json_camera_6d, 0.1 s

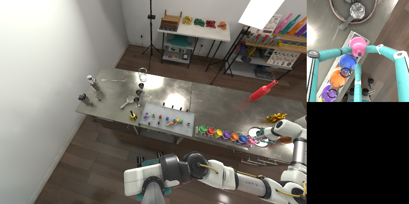R 814 283 914, 21 47 86, -25 87 -42, 36, tips 0 -20 201, 20 13 202, -26 15 200. Base. Camera 1147, -1 -50 -87
{"arm": {"position": [0.814, 0.283, 0.914], "rotation": [0.945, 0.132, -0.300, -0.254, 0.872, -0.418], "gripper": 0.036, "thumb": [0.000, -0.020, 0.201], "index": [0.020, 0.013, 0.202], "middle": [-0.026, 0.015, 0.200]}, "base": [0.000, 0.000, 0.000]}

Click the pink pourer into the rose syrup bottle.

{"arm": {"position": [0.815, 0.283, 0.915], "rotation": [0.952, 0.150, -0.268, -0.257, 0.867, -0.426], "gripper": 0.037, "thumb": [0.000, -0.022, 0.201], "index": [0.021, 0.013, 0.202], "middle": [-0.026, 0.015, 0.200]}, "base": [0.000, 0.000, 0.000]}
